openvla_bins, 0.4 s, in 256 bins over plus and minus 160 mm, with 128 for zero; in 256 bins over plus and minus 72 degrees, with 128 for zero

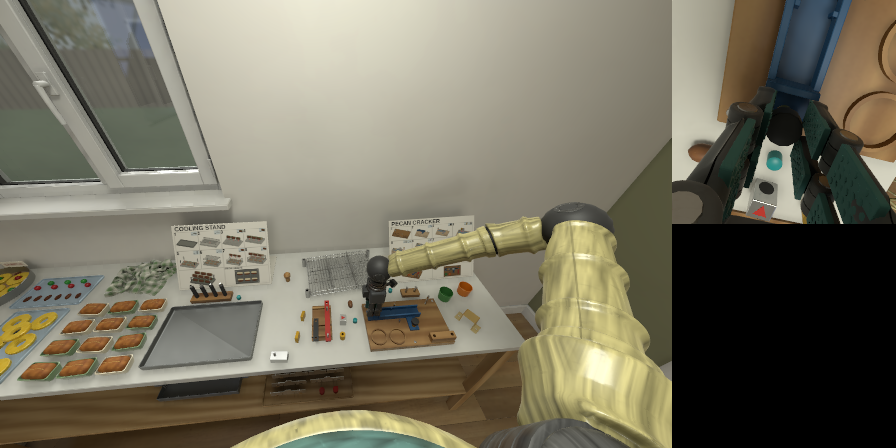R 145 334 887, 0 80 60, 6 59 -80, 24. Base. Camera 870, 0 -80 -60

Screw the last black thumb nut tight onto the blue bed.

128 128 128 128 128 128 92 128 128 128
